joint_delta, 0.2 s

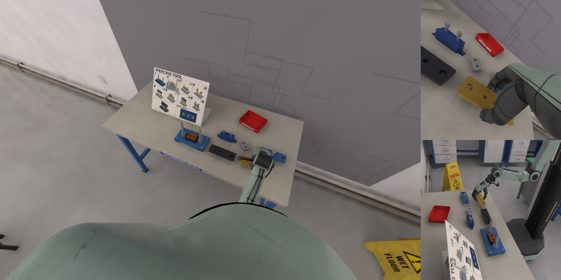R joints -2 6 94 2 -64 -3, 623 43 852, -1 0 -100, 100 8 -1, 50, tips 20 20 149, 31 90 151, 8 90 150, -13 51 67. Torso joints 742. Base. Camera 94 36 1713, 51 29 -81, 49 -87 0

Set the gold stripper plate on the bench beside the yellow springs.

R500500501500498500501t500501500i500500500m500501500r500500500 B500500500
